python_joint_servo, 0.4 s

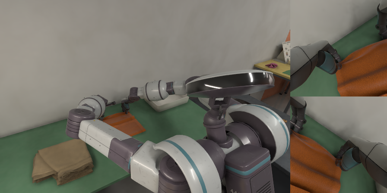R joints 113 18 -109 62 63 -47 61, 972 -49 20, -2 0 -100, 100 0 -2, 1, tips 23 50 151, 30 72 154, 6 72 154. L joints 115 26 -113 61 72 -42 51, 981 167 21, -4 0 -100, -100 0 4, 2, tips 23 -51 151, 31 -74 154, 6 -73 153. Torso joints 440. Base. Camera -187 492 962, 72 -45 -53, -51 -86 3
right.servo_j([1.964, 0.318, -1.908, 1.076, 1.107, -0.818, 1.063])
right.gripper.move(0.001)
right.move_thumb(0.023, 0.050, 0.151)
right.move_index(0.030, 0.072, 0.154)
right.move_middle(0.006, 0.072, 0.154)
left.servo_j([2.001, 0.449, -1.977, 1.071, 1.255, -0.729, 0.894])
left.gripper.move(0.002)
left.move_thumb(0.023, -0.051, 0.151)
left.move_index(0.031, -0.074, 0.154)
left.move_middle(0.006, -0.073, 0.153)
torso.move(0.440)
base.move(0.000, 0.000, 0.000)

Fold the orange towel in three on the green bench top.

right.servo_j([1.992, 0.338, -1.906, 1.127, 1.108, -0.845, 1.079])
right.gripper.move(0.000)
right.move_thumb(0.025, 0.075, 0.140)
right.move_index(0.029, 0.054, 0.147)
right.move_middle(0.007, 0.063, 0.149)
left.servo_j([2.038, 0.469, -1.992, 1.120, 1.259, -0.746, 0.912])
left.gripper.move(0.000)
left.move_thumb(0.025, -0.076, 0.140)
left.move_index(0.030, -0.053, 0.146)
left.move_middle(0.006, -0.064, 0.149)
